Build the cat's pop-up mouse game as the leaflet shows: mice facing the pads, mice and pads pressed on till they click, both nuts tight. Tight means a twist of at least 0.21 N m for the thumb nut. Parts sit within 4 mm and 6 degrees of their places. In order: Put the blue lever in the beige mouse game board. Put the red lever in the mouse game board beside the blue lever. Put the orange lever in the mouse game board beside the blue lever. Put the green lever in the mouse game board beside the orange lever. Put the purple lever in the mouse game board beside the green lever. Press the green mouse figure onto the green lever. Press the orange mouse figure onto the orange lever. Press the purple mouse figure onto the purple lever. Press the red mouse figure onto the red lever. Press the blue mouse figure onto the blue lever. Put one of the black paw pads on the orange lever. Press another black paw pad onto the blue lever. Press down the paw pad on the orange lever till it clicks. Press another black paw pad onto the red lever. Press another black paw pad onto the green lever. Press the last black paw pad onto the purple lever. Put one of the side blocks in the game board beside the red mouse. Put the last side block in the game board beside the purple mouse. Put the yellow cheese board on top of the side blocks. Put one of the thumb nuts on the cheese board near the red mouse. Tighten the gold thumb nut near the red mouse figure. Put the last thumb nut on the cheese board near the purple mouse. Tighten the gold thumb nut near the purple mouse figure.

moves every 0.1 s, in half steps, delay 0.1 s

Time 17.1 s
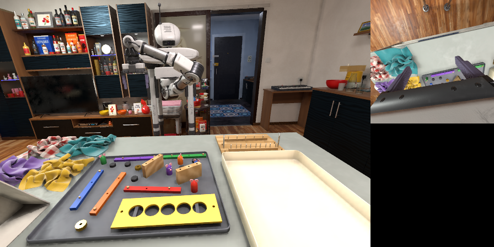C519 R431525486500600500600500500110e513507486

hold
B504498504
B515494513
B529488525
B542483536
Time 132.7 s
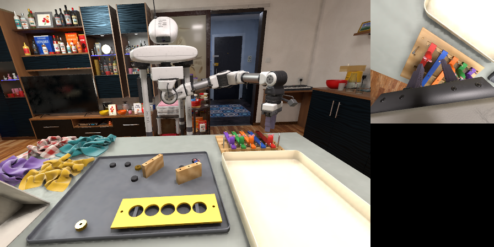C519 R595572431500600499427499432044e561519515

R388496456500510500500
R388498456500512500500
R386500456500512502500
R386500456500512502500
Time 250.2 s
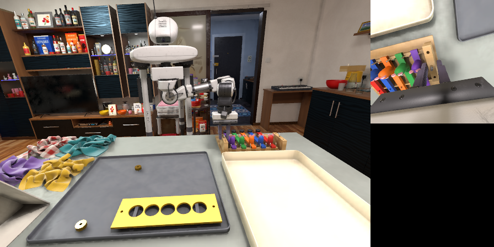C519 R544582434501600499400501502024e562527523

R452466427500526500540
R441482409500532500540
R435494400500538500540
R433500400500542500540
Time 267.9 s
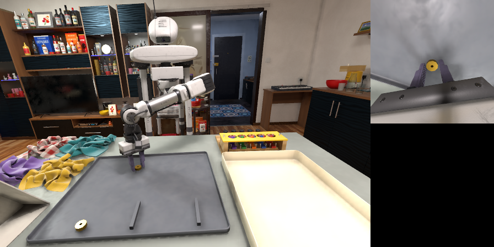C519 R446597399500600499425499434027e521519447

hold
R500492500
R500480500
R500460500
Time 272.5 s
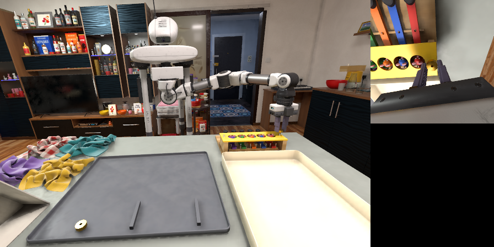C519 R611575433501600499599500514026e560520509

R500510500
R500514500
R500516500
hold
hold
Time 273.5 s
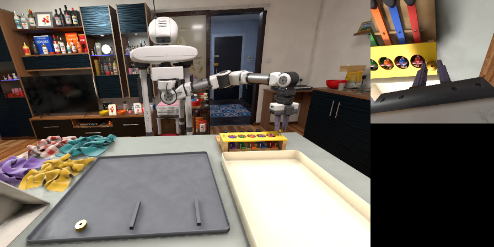C519 R611574433501600499599500514026e560519509

hold
hold
R500504500
R500508498
R500510498
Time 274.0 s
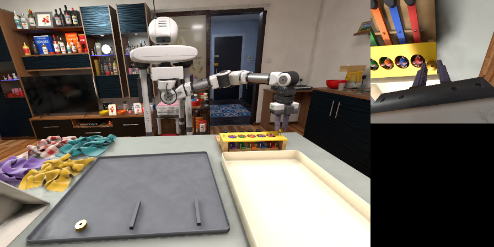C519 R611574433501600499599500514026e560519509

R500508500
R500510500
R502510500
R500510500
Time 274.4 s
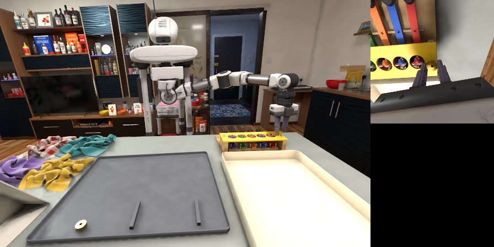C519 R611576433501600499599500514026e560520509

R500508500
hold
hold
hold
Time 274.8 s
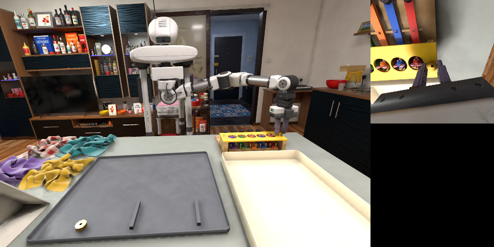C519 R611578433501600499599500514026e560521509

R500500500502548500500
R500502500500596500500
R500502500500614500500
R500502500500616500500
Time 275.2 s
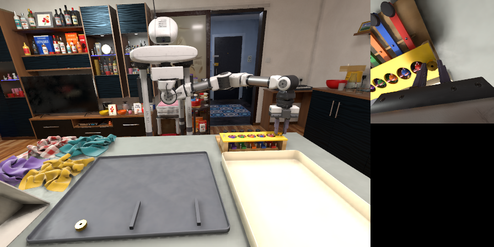C519 R611578433500600499595499469026e561522509

R500502500500616500500
R502502500500616500500
R502502500500616500500
R502502498500616500500
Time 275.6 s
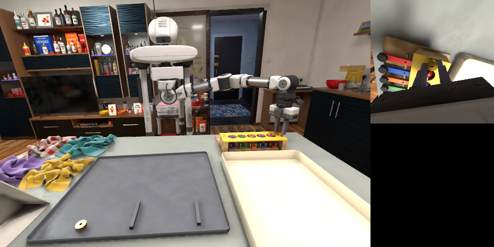C519 R611578433500600499538499408026e561524509

R502502498500616500500
R502502498500616500500
R502502498500616500500
R500502496500616500500
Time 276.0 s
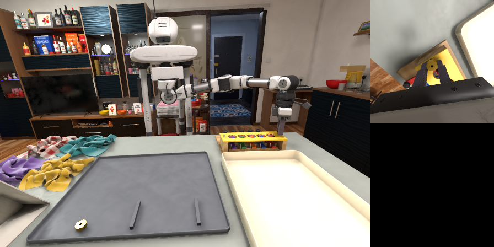C519 R611578433500600499455499411026e561526509

R500502496500616500500
R500500496500616500500
R500500496500616500500
R500500496500616500500
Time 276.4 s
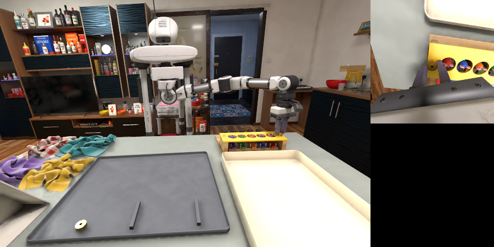C519 R611578433500600500403500477026e562527509

R500502496500616502500
R498502496500616502500
R498500496500618502500
R498500496500618502500
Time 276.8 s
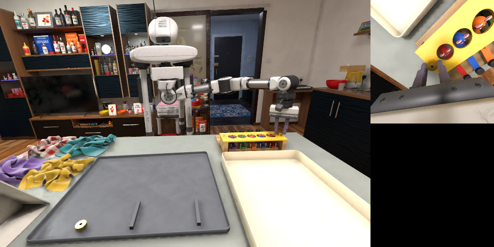C519 R611578433500600500419500559026e562528509

R498500496500616502500
R498500498500616502500
R498500498500616502500
R498500498500616502500
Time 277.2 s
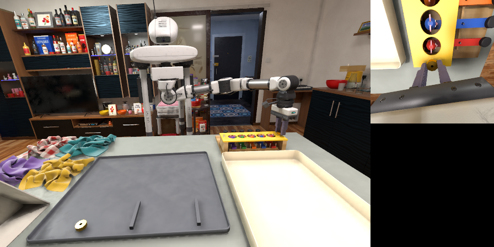C519 R611578433501600500493500600026e562529509

R498500498500616502500
R498500498500608502500
R498500500500568500500
R498500500500526500500
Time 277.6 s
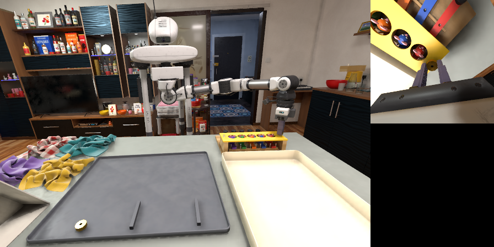C519 R611578433501600499566500575026e562530509

hold
hold
R498500500500500500514
R498500500500500500507
hold
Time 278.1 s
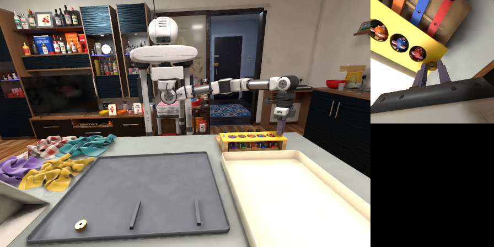C519 R611578433501600499570500571026e562530509

hold
hold
hold
R500500500500490500500
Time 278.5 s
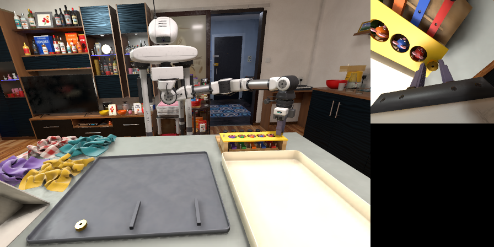C519 R611578433501600499570500571033e562530509

R500500500500450500500
R500500500500408500500
R500498500500388500500
R500498500500384500500
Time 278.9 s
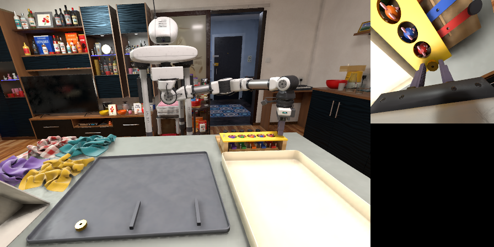C519 R611578433501600500531500595033e562530509

R500500500500384500500
R500500500500384500500
R500500498500384500500
R500500498500384500500
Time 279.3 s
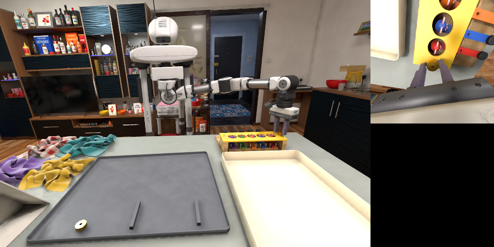C519 R611578433500600500448500585033e562528509

R500502500500384500500
R500500500500382500500
R500500500500382500500e500502502
R500500500500384500500
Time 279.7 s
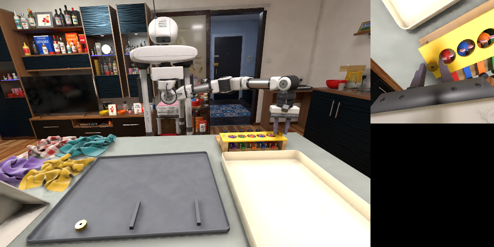C519 R611578433500600500401500514033e562527508

R500500500500384500500
R500500500500384498500
R500500500500384498500
R500500500500384500500
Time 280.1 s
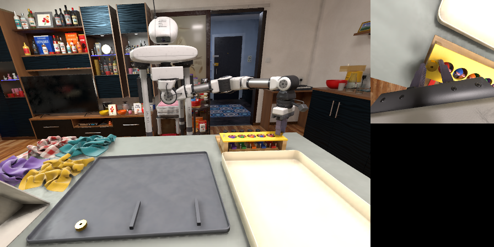C519 R611578433500600499425500434033e562527509

R502500500500384500500
R502500500500382500500
R500500500500382500500
R500500502500384500500
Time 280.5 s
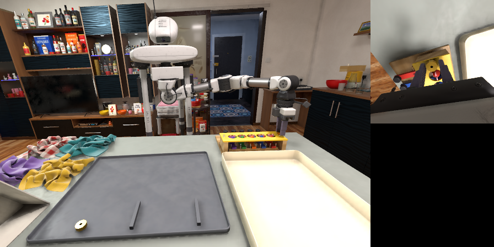C519 R611578433500600499503499400033e561525509

R500500502500384500500
R500498500500384500500
R500500500500384500500
R500500500500384500500
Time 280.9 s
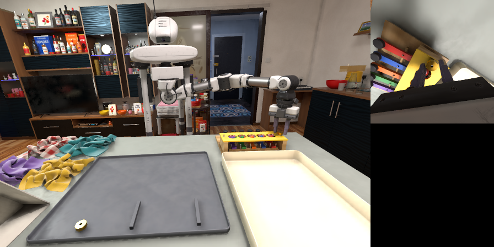C519 R611578433500600499578499437033e561523509

R500500500502384500500
R498500500502390500467
R500500500500430500500
hold
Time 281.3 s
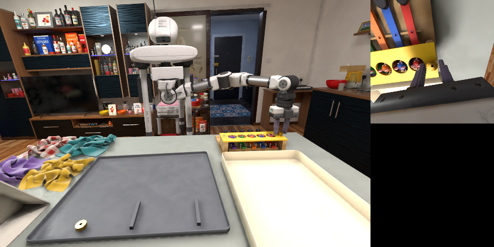C519 R611578433501600500599500513033e560521508

hold
hold
hold
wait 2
R500500500500548500500
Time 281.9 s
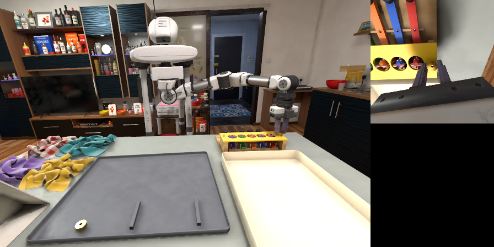C519 R611578433500600499599500517026e560521508

R500500500500596500500
R500500500500614500500
R500500498500616500500
R500500498500618500500
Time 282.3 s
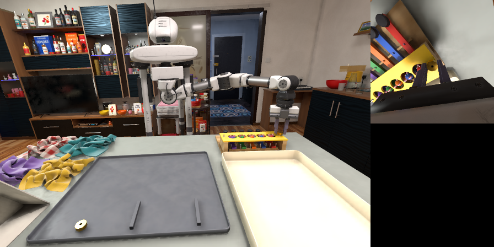C519 R611578433500600499588499452026e561522509

R500500498500618500500
R500500498500616500500
R500500498500616502500
R500500498500616502500
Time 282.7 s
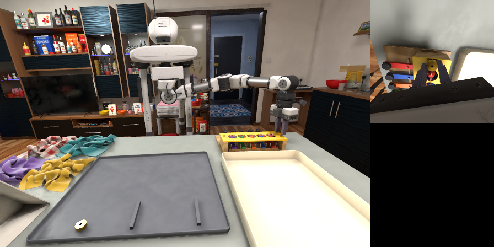C519 R611578433500600499520499402026e561524509

R500500498500616500500
R500500498498618500500
R500500498498618500500
R500500498500616500500
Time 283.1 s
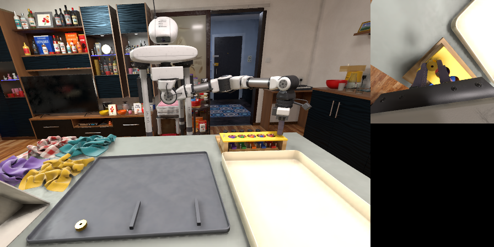C519 R611578433500600500438500422026e561526509

R500500498500616502500
R500500498498616502500
R498500498498618500500
R498500498500618500500
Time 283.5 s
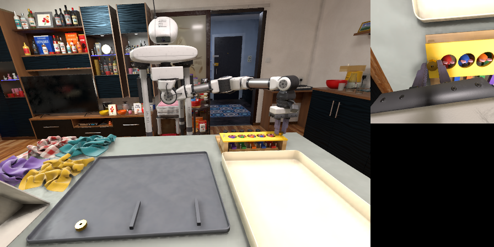C519 R611578433500600500400500497026e562527509

R498500498500616502500
R498500498500616502500
R498500498500618502500
R498500498500618502500
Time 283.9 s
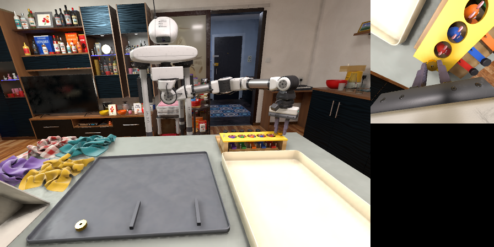C519 R611578433501600500433501574026e562528509

R498500498500616502500
R498500498500616502500
R498500498500618502500
R498500498500618502500
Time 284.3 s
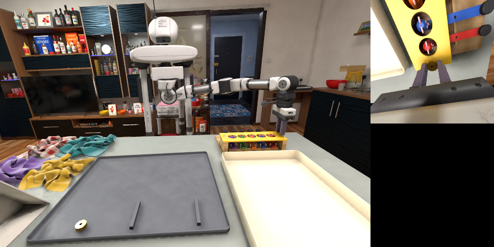C519 R611578433501600499514500599026e562529509

R498500498500608500500
R498500498500568500500
R498500498500526500500
hold
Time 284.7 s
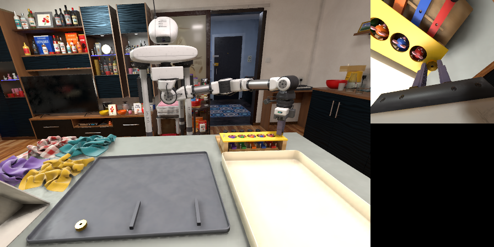C519 R611578433500600499569500572026e562530509

hold
R498500498500498500515
R498500498500498500507
hold
R498500498500500500500
hold
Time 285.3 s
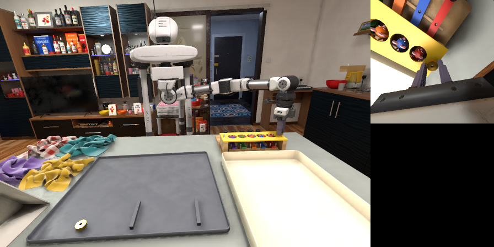C519 R611578433500600499570500572035e562530509

hold
R502500502500492500500
R502500502500452500500
R500498500500408500500
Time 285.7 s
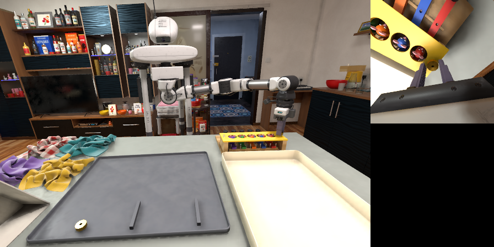C519 R611578433500600499565500576033e562530509

R500498500500386500500
R500500500500384500500
R500500500500384500500
R500500500500384500500
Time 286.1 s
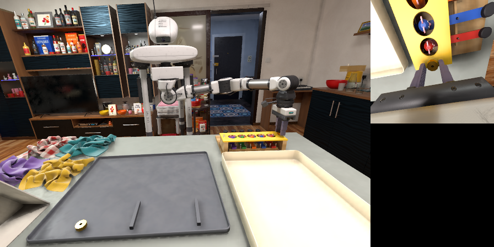C519 R611578433500600500488501599033e562529509

R500500500500382500500
R500500500500382500500
R500500498500384500500e500502496
R500500498500384500500
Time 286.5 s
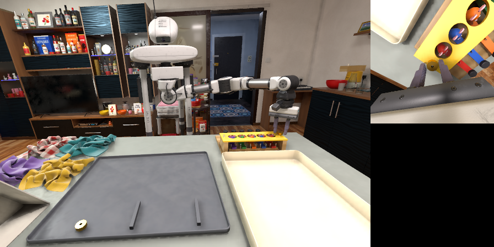C519 R611578433500600500416500555033e562528509

R500500500500384500500
R500500500500384500500
R500500500500384500500
R500500500500384500500
